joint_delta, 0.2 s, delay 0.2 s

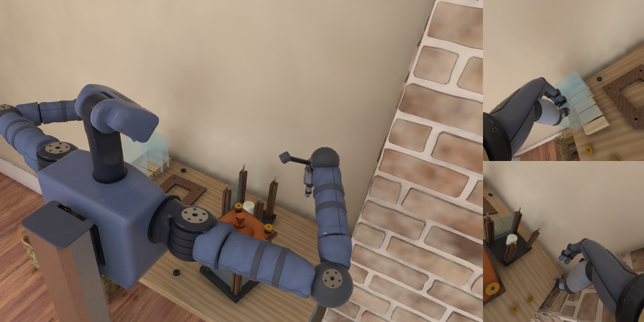R joints 78 85 -56 115 91 -71 12, 477 -365 1204, 5 2 -100, 94 33 6, 38, tips 15 21 124, 24 73 126, 6 74 126, -10 40 66, -21 39 59. L joints 82 82 -87 116 59 -55 46, 515 380 1061, 5 0 -100, -100 -4 -5, 0, tips 14 -41 123, 19 -53 125, 5 -52 124, -10 -43 56, -21 -38 54. Torso joints 782. Base. Camera -450 -606 1994, 71 36 -61, 51 -86 7

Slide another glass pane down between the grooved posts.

R499501500499501501499501t500500500r500500500l501500499 L507478514530487463540501t504471485i500517492m500512493r500500500l500500501 B500500500
